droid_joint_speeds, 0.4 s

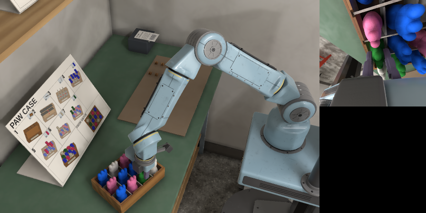R joints -19 50 30 98 -49 49 -11, 486 337 877, 2 -1 -100, 91 -41 2, 23. Torso joints 542. Base. Camera 202 998 1866, 24 -69 -68, -94 -34 1

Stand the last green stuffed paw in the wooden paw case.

[0.00, 0.00, 0.00, 0.00, 0.00, 0.00, 0.00, 0.48, 0.000, 0.000, 0.000, 0.000]
